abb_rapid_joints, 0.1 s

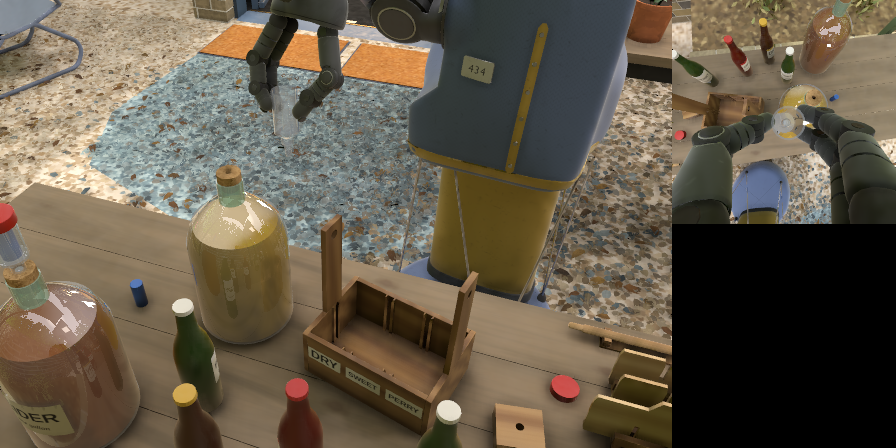R joints 158 42 -121 133 -71 18 -89, 611 -224 1139, 49 -5 -87, -11 -99 0, 26, tips 0 -23 175, 15 25 178, -15 26 178. Torso joints 500. Base. Camera 1275 170 1560, -69 -33 -65, -43 90 0
MoveAbsJ [158.2,42.3,-121.4,133.4,-71.4,17.7,-88.9], vmax, fine, tool0;
g_MoveTo 26.4;
Set_thumb [0.0,-23.4,175.4];
Set_index [15.2,24.9,177.6];
Set_middle [-15.2,25.9,178.1];
Set_torso [500.4];
Set_base [0.0,0.0,0.0];

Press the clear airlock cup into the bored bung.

MoveAbsJ [159.2,44.6,-123.6,133.6,-74.1,16.3,-89.4], vmax, fine, tool0;
g_MoveTo 11.6;
Set_thumb [0.0,16.8,153.0];
Set_index [15.2,-9.0,162.7];
Set_middle [-15.2,-10.1,162.1];
Set_base [0.0,-0.1,0.0];
